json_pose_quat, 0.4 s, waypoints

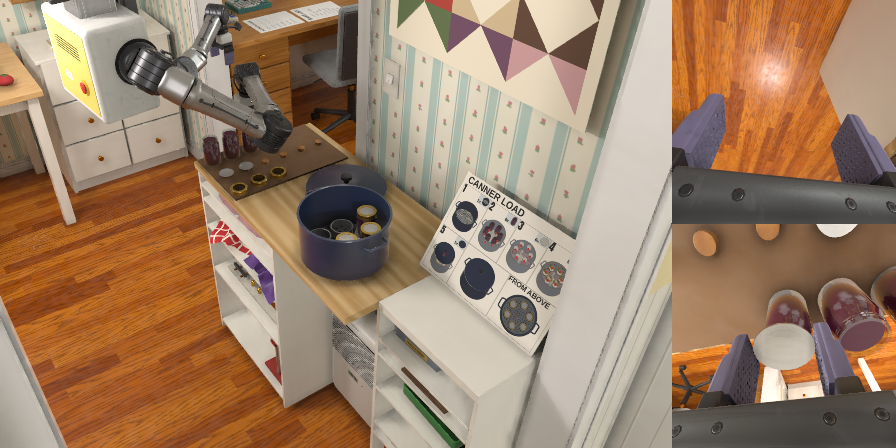R 428 -95 982, 0 1 -100, -99 14 0, 50. L 596 338 1024, 0 0 -100, 0 -100 0, 94. Base. Camera -654 -1792 2083, 52 60 -62, 76 -66 0
{"right": {"position": [0.428, -0.095, 0.982], "rotation": [0.001, -0.655, 0.755, 0.003], "gripper": 0.050}, "left": {"position": [0.596, 0.338, 1.024], "rotation": [0.000, -1.000, 0.000, 0.000], "gripper": 0.094}, "base": [0.000, 0.000, 0.000]}

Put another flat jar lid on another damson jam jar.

{"right": {"position": [0.431, -0.069, 0.983], "rotation": [0.001, -0.700, 0.714, 0.003], "gripper": 0.046}, "left": {"position": [0.595, 0.338, 1.024]}}
